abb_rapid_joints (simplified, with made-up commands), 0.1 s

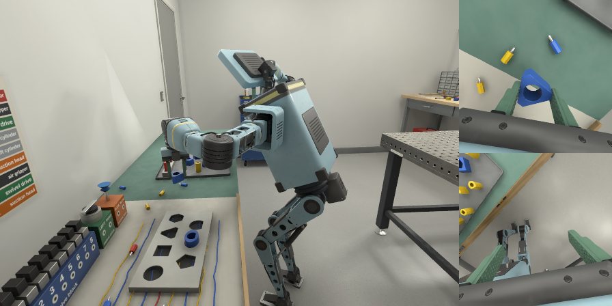R joints 162 66 -86 123 -48 115 -113, 307 -303 331, 0 0 -100, 0 -100 0, 110. L joints 119 97 -85 124 -87 95 -16, 343 473 99, 1 0 -100, -68 -73 0, 50. Torso joints 394. Base. Camera -347 1202 528, 48 -81 -33, -87 -49 -4
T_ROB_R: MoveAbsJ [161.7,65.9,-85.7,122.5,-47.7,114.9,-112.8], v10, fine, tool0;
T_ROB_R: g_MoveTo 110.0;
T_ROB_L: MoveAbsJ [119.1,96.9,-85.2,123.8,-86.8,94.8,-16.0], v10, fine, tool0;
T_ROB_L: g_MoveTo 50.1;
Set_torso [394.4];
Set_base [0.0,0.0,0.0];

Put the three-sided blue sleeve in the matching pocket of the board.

T_ROB_R: MoveAbsJ [161.2,65.9,-85.1,122.5,-47.8,115.1,-112.6], v30, fine, tool0;
T_ROB_L: MoveAbsJ [123.5,107.2,-88.5,121.2,-87.9,96.4,-18.9], v500, fine, tool0;
T_ROB_L: g_MoveTo 41.4;
Set_base [-0.1,0.0,0.0];
